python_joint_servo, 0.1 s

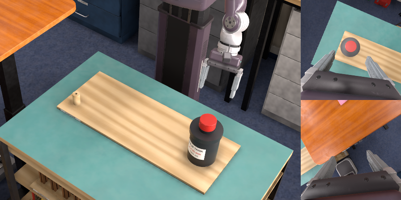R joints 70 -1 29 120 46 28 92, 238 -462 1184, 38 -6 -92, -37 -92 -9, 94. L joints 42 16 41 90 44 17 108, 425 457 1119, 40 8 -91, 19 -98 -1, 94. Torso joints 897. Base. Camera 1538 908 2212, -60 -38 -70, -57 82 5
right.servo_j([1.230, -0.013, 0.507, 2.092, 0.801, 0.493, 1.610])
right.gripper.move(0.094)
left.servo_j([0.734, 0.273, 0.718, 1.570, 0.776, 0.295, 1.884])
left.gripper.move(0.094)
torso.move(0.897)
base.move(0.000, 0.000, 0.000)

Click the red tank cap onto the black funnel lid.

finish()
